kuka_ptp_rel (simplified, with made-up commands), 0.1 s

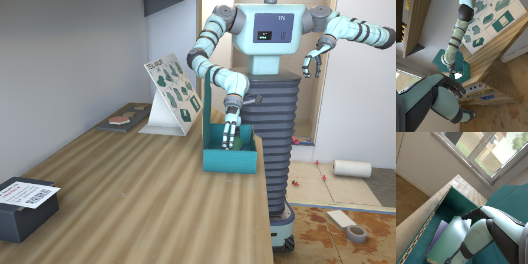R joints 47 37 -45 65 37 -68 89, 636 -297 50, 14 1 -99, 88 -46 12, 81, tips 14 -20 99, 18 86 105, 3 99 103. L joints 59 52 -53 124 84 -72 27, 408 55 221, 17 0 -98, -33 94 -6, 36, tips 13 -15 105, 18 -64 105, 4 -64 105. Torso joints 346. Base. Camera 1513 -504 416, -93 10 -35, 10 99 0

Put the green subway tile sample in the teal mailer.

R: PTP_REL {A1 -0.11, A2 -0.13, A3 -0.06, A4 -0.22, A5 -0.27, A6 0.29, A7 0.02}
